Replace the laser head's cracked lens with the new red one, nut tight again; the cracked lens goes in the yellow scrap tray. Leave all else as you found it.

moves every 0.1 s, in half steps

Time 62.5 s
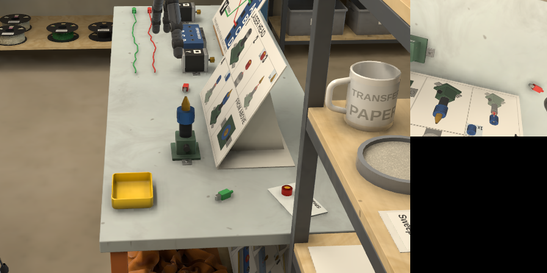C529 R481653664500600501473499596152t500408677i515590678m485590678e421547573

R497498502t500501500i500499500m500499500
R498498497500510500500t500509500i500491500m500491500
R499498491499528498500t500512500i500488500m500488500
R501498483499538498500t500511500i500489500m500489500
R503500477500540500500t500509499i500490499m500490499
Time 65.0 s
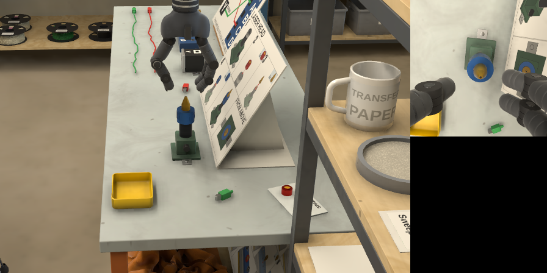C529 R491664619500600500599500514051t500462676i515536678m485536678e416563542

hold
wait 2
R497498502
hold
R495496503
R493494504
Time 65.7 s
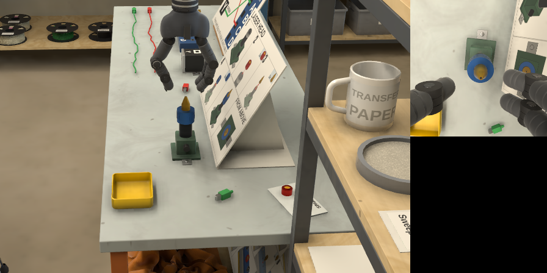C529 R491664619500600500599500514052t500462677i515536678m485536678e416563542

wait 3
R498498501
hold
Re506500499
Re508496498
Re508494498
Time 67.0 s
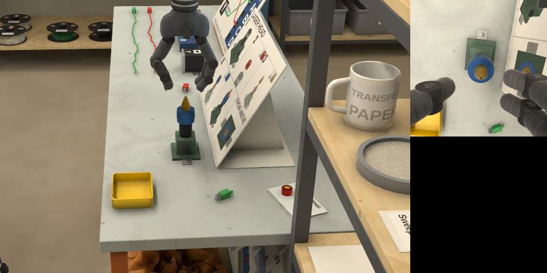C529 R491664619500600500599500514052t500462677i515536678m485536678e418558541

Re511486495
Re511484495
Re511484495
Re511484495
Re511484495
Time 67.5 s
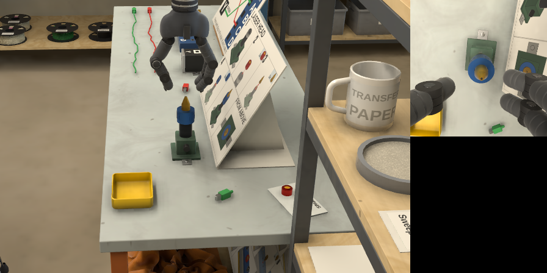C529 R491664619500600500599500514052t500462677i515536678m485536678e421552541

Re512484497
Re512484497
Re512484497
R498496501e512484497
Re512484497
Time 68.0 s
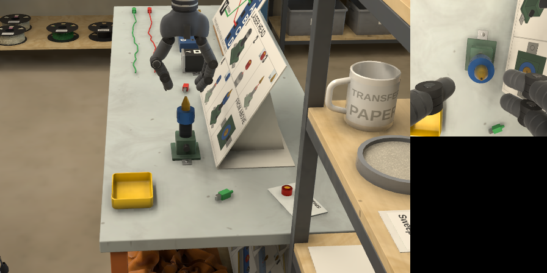C529 R491664619500600500599500514052t500462677i515536678m485536678e424546540

Re511482498
Re511484498
Re511486498
Re511484498
R497496502e512482500
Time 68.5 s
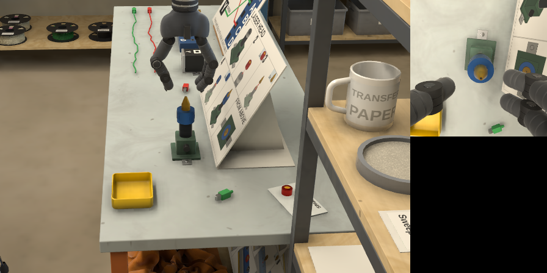C529 R491664619500600500599500514052t500462677i515536678m485536678e426540541

Re512484500
Re509490499
Re506496499
hold
R498492501e503498498
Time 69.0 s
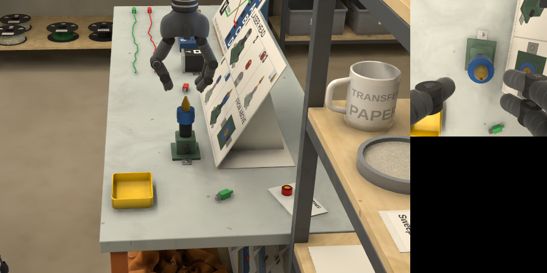C529 R491665619500600500599500514052t500462677i515536678m485536678e428536541

Re504498500
hold
R497498502
hold
hold
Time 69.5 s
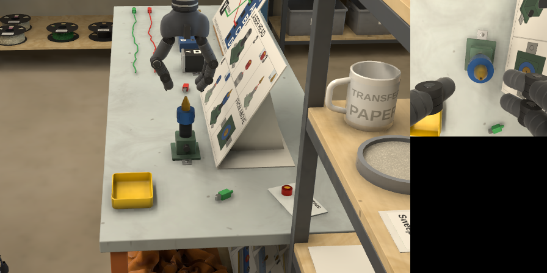C529 R491664619500600500599500514052t500462677i515536678m485536678e429535541

R497512502500506500500t500502500i500499500m500499500e508528493
R496530505500512500500t500505499i500496499m500496499e512554486
R495548503500514500500t500502500i500499500m500499500e517576482
R498558504500512500500t500499500e518570487
R497558502500512500500e515550498
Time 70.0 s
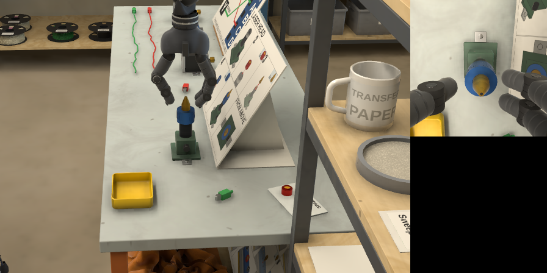C529 R491676620499600500600501503049t500464676i515535678m485535678e432548539

R495550503502512499500t500499500e510550494
R495534503501512497500e505546490
R496522500499512498500e505538492
R498510501500508500500
hold
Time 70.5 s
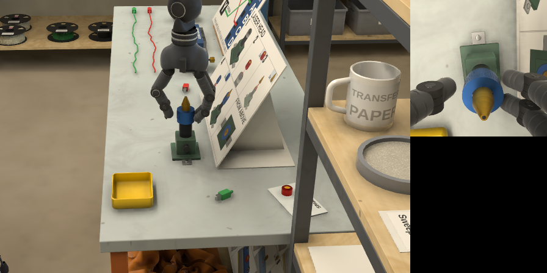C529 R491684620500600500600500494049t500463676i515535678m485535678e434558538

hold
R497496502
hold
hold
R498496501
R498494501
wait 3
Rt500505500i500495500m500495500
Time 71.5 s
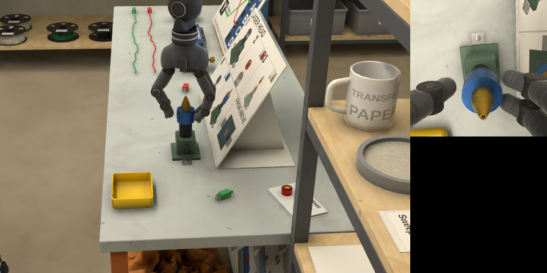C529 R491684620500600500600500494049t500463676i515535678m485535678e434557538

hold
hold
Rt500505500i500495500m500495500
Rt500505500i500496500m500501500
Ri500495500m500501500
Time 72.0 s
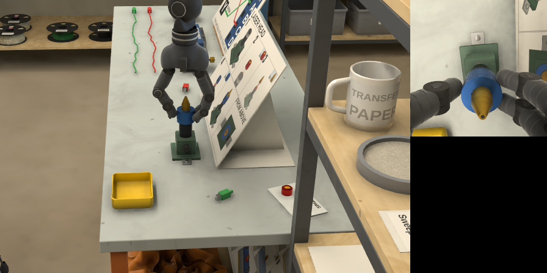C529 R491684620500600500600500494036t500471676i515529678m485531678e434557538

Rt500505500i500501500m500501500
Rt500503499i500497499m500496499
Rt500511496i500490497m500490497
Rt500518493i500483495m500483496
R498496501500478500500t500518493i500483495m500484496
R497496499500440500500t500515495i500486496m500487497
R497496499500414500500t500519493i500484495m500486496e500488504
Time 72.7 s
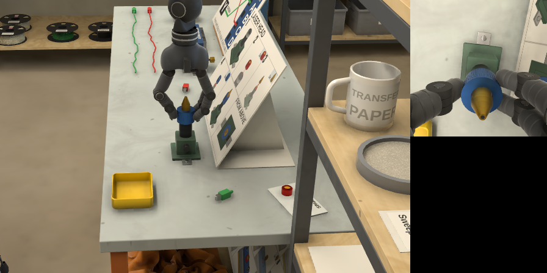C529 R491684619500600500597500523032t500474676i515528678m485529678e434557537

R498496501500406500500t500521492i500482494m500484495
R498496501499404498500e501486506
R498496501499404498500t500518493i500485495m500486496
R499496503500404500500t500521492i500483495m500484496e503482512
R499494503500406500500
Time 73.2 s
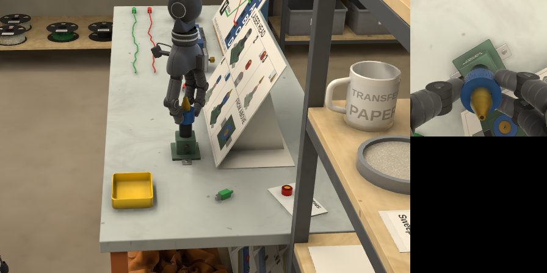C529 R491684619500600500540500591032t500473676i515527677m485528677e434552539

R499494503500406500500m500485496e503484512
R499496503500406500500
R499496505500406500500e504484514
R499494505500404500500
R500496507500406500500e504484514
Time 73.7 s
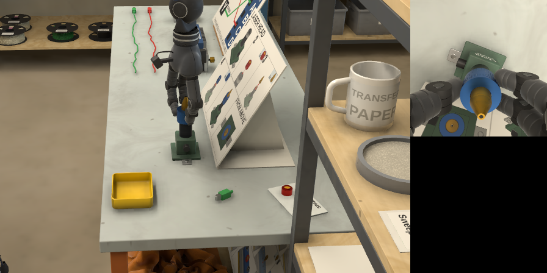C529 R492684619500600500453500588032t500473676i515526678m485528678e434546542

R497496507500406500500
R497494507500406500500e504478518
R498496508500406500500
R496496509500404500500e504480518
R495494508500404500500e503480520
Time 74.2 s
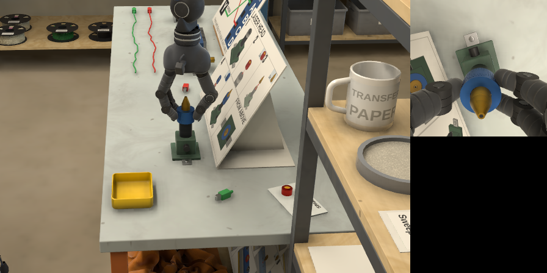C529 R492684619500600500401500517031t500473676i515526678m485528678e434540547

R494496509500406500500e503480520
R494496509500406500500e503478520
R492496507500404500500e503488512
R491494508500404500500e502500503
R491494508500406500500e502506499
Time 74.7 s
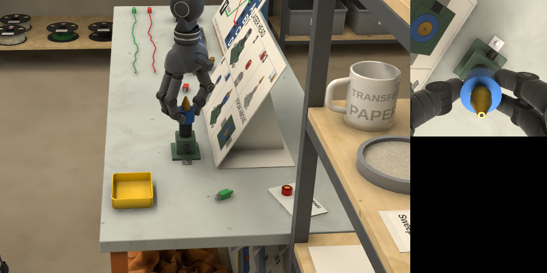C529 R492684620500600500427500432031t500473676i515526678m485528678e434535551

R490496506500406500500e502506499
R490494506501406502500e503506501
R491494505501406502500e503506501
R490496503500406500500e502504499
R490494503500406500500e502508496
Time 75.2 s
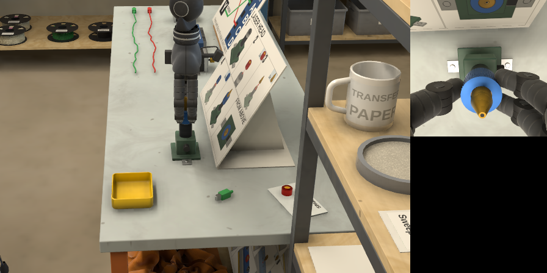C529 R492684620500600500509500400031t500473676i515527678m485528678e434534551

R490494503500406500500e502510496
R491494501500406500500e501508497
R491494501500408500500e502506499
R493494500500436500500e502506499
R494494501500472500500
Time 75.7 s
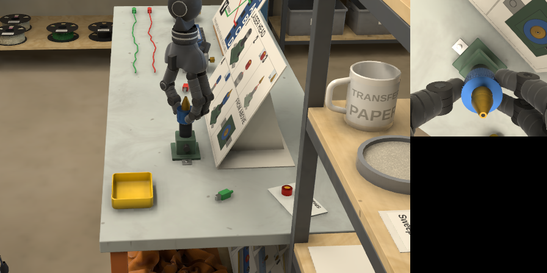C529 R491684620501600500574499432031t500474676i515527678m485528678e434534550

hold
hold
R497496502500500500500
hold
hold
hold
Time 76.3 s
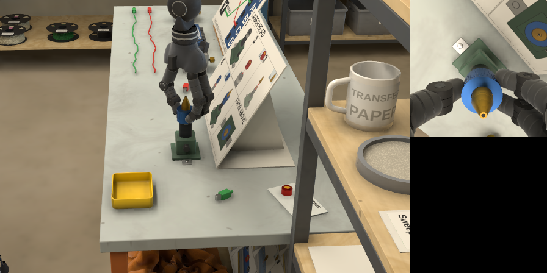C529 R491684620501600500575499434031t500474676i515527678m485528678e434534550

R498496501500500500500
hold
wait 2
R496496500500504500500t500518493i500485495m500487496e503514493
R494494501501506502500t500507498i500494499m500494499e502522487
R494494501501506502500t500499500i500501500m500501500e501528483
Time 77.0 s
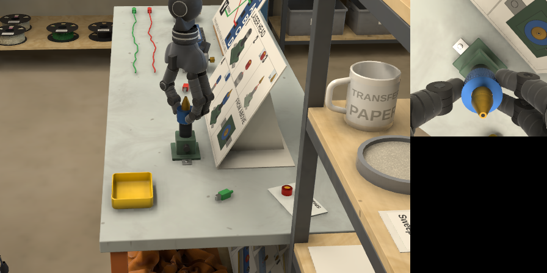C529 R491684620500600500573500432033t500473676i515528678m485529678e434536549

R494494501500512500500t500498500i500502500m500502500e503534482
R497496502500542500500t500497500i500503500m500503500e504568465
R498496501500574500500t500496500i500503500m500503500e503584458
R499500498500590500500m500503500
R499498503500596500500i500502500m500501500
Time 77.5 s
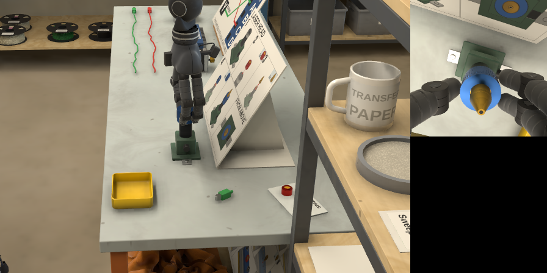C529 R492683620500600500523500403042t500469676i515532679m485534678e434550541

R500496504500596500500t500498500
R499498503500596500500t500498500e503524493
R500498500500596500500t500498500
R499498498500594500500e501520495
R500496500500596500500t500499500
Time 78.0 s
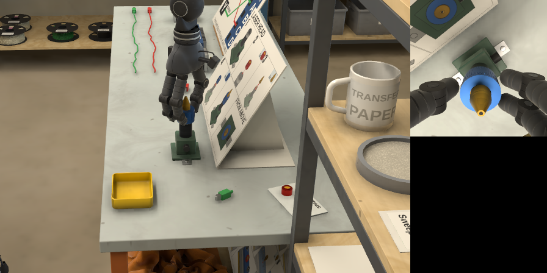C529 R492684620500600500436500423045t500466676i515533679m485534678e434556538

R498496501499596498500
R497498499499596498500e500520493
R498498501500592500500
R498496501500588500500e501508497
R497498499500590500500e500500500
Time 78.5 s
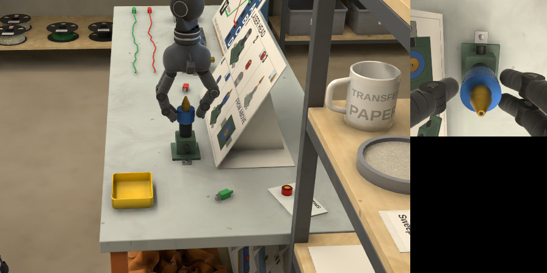C529 R492684619500600500400500502045t500466676i515533679m485534678e434560537

R497496499500594500500
R496496500500596500500
R497498499500596500500e500520493
R497498499500594500500
R496496500500594500500e500514496
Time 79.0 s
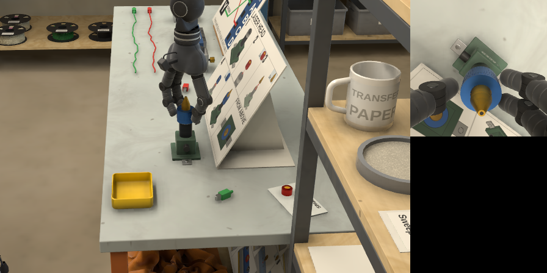C529 R492684619500600500441500580045t500466676i515533679m485534678e434563536

R496496500500592500500
R495496503500592500500
R495498503500592500500e501516497
R496498500500592500500
R497496502500592500500
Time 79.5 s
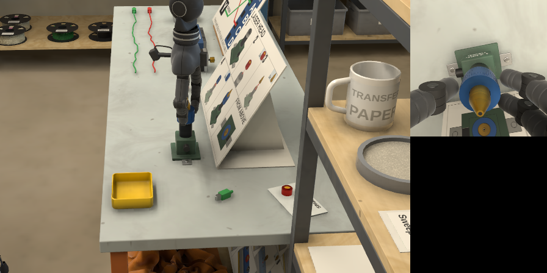C529 R492684619500600500525500597045t500466676i515533679m485534678e433566534

R497496502500592500500e500516496
R497498502500590500500
R497496502500586500500e500512496
R497496502500556500500
R497498502499520498500
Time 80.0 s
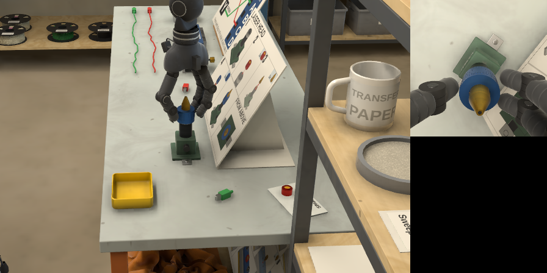C529 R492684619500600500581500558045t500466676i515533679m485534678e433569534

hold
R497496502
Rt500503500i500495499m500496499
Rt500505500i500494499m500494499
Rm500495500
Rt500504500i500495500m500496500
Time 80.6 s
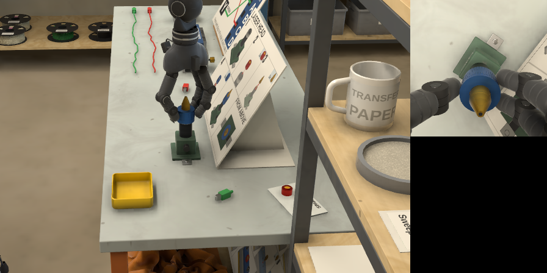C529 R491684619500600500581500558037t500469676i515529678m485529678e433569534

Rt500499500i500496500m500496500
Rt500499500i500501500m500495500
Rt500503499i500498499m500498499
Rt500510497i500495498m500496498
R496498500500496500500t500512497i500492498m500494498
R498496501500464500500
R498496501500426500500m500493498e501488506
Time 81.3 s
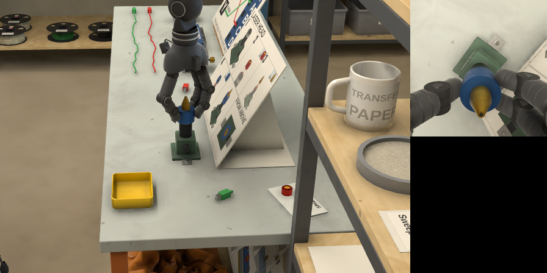C529 R491684619500600500574500567033t500471676i515527678m485527678e433569534

R498496501500410500500t500510497i500492498
R498496501500406500500t500511497i500491498m500491498
R501496502500404500500t500514496i500489497m500490497e502494503
R499496503500406500500
R499496503500406500500i500490497e503486510
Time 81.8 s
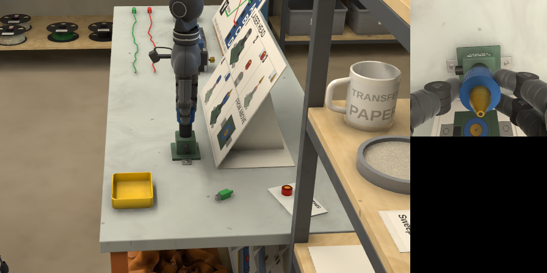C529 R492684619500600501494499600032t500472676i515526678m485526677e433566534

R499496503499406498500
R499496503499408498500
R499496503500406500500e502486508
R499496503500406500500
R498496504499406498500
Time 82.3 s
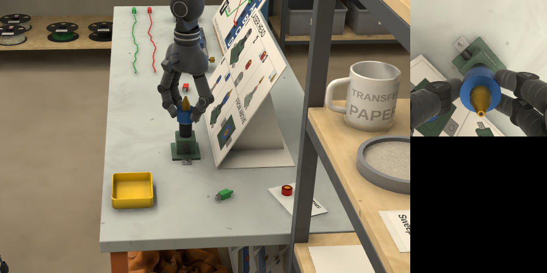C529 R492684619500600500418500557032t500472676i515526678m485527677e434561536

R498496504499406498500
R498496504500406500500e503486510
R498496504500406500500
R498496504500406500500
R498496504500406500500e503486510
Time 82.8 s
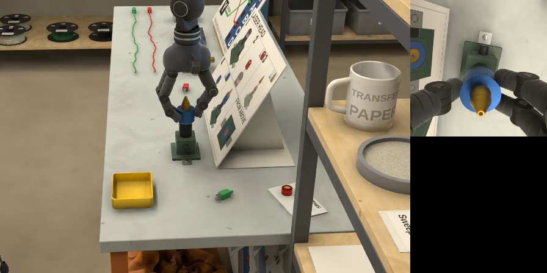C529 R492684619500600500405500470032t500472676i515527678m485527677e434558538

R496496505500406500500
R496496505499406498500
R495496503499406498500e501484509
R495496503500406500500
R495496503500406500500
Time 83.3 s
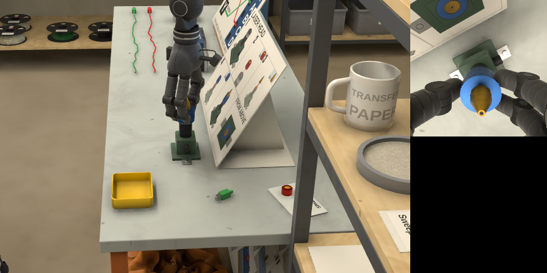C529 R492684620500600500465500407032t500472676i515527678m485527677e434552540

R497496502500406500500e502482511
R496496500500406500500
R497496502500406500500
R496496500500406500500e501484509
R496496500500406500500
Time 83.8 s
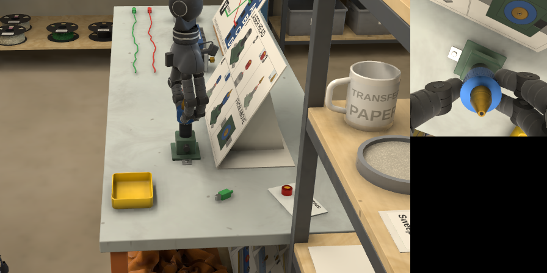C529 R492683620500600500552500415032t500472676i515527678m485527677e434546543

R496496500500422500500
R497496502500460500500
R497496502500490500500
Rt500511496i500490497
Rt500508497i500492498m500493498
Rt500505499i500495499m500496499
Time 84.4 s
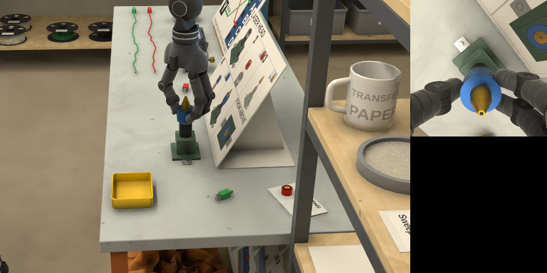C529 R491683620500600500579500439033t500472676i515527678m485527677e434544543

R497496502500502500500t500501500i500499500m500499500
Rt500499500i500501500m500501500e502522492
R497498502500504500500t500498500i500502500m500502500
R498498501500520500500t500497500i500503500m500503500e503524493
R498498501500554500500t500497500i500503500m500503500
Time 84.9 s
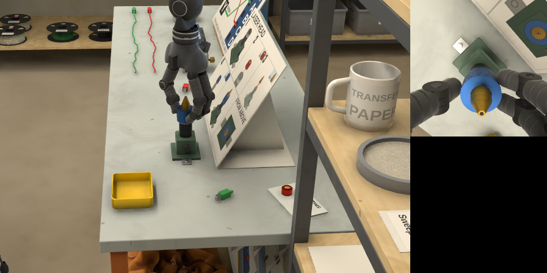C529 R491684620500600500570500429039t500469676i515530678m485531678e434548542

R499498503500584500500i500503500
R499496503499594498500t500498500
R498496501500594500500
R498496501500594500500t500498500e502518496
R498498501500596500500m500501500
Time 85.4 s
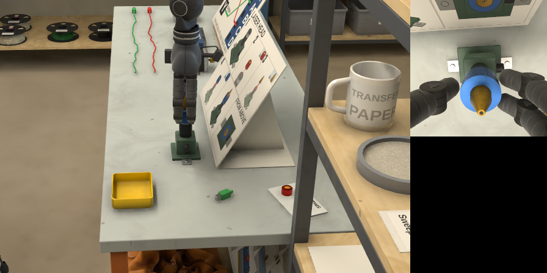C529 R492683620500600500488500401043t500466677i515532678m485532678e434554539

R499498503500596500500
R500498500500594500500e501520495
R498496501499594498500
R498496501499594498500
R498498501500592500500i500501500e500520493
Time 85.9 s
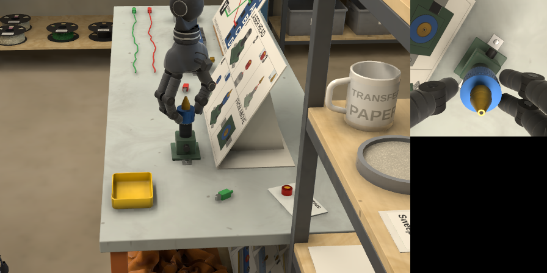C529 R492684620500600500414500449045t500465677i515532678m485533678e434559537

R498498501500588500500e502500503
R497496499500588500500
R496496500500592500500
R496498498500594500500e500520493
R497496499500594500500
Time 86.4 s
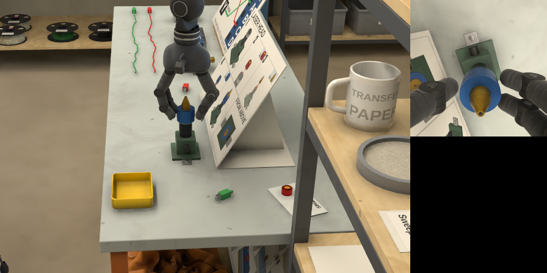C529 R492683619500600500406500535045t500465677i515533678m485533678e434561536

R498496501500594500500e501514497
R497498502500594500500
R497496502500594500500
R496498500500596500500e500516496
R495498499500594500500
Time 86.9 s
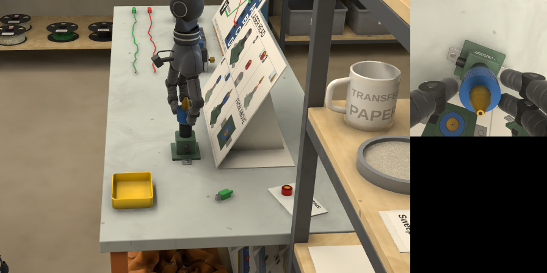C529 R492684619500600500462500593045t500465677i515533678m485533678e433565535

R496496500500594500500
R497496502500594500500e501514497
R497498502500596500500
R495498503500596500500
R494498501500594500500e500516496
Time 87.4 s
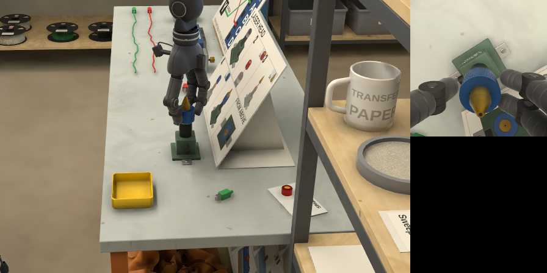C529 R491684619500600500558500581045t500465677i515533678m485533678e433569534

R497496502500590500500
R497496502500562500500
hold
hold
hold
Rt500505500i500495500m500495500
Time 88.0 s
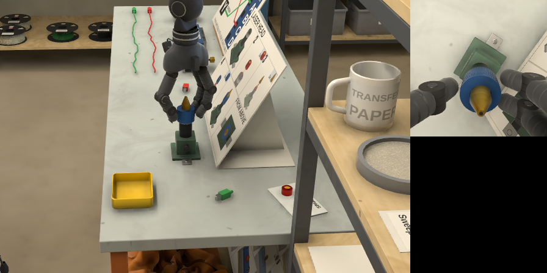C529 R491684619500600500583500555045t500465677i515533678m485533678e433571533

hold
Rt500505500i500495500
Rt500505500i500495500m500495500
Rt500500501i500495500m500495500
Rt500502499i500498499m500499499
R497498502t500508497i500494498m500495498
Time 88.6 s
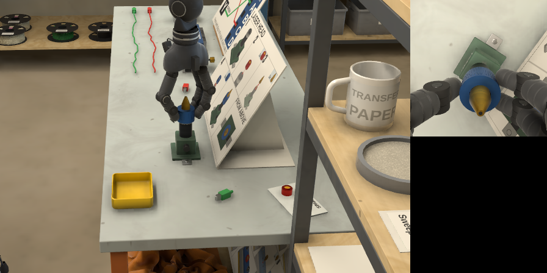C529 R491684619500600500583500556035t500470677i515528678m485528678e433571533

Rt500514495i500491497m500492497
R497496502500486500500t500515495i500489497m500490497
R498496501499448498500i500489497m500489498e500488504
R498496501499418498500
R498496501500408500500
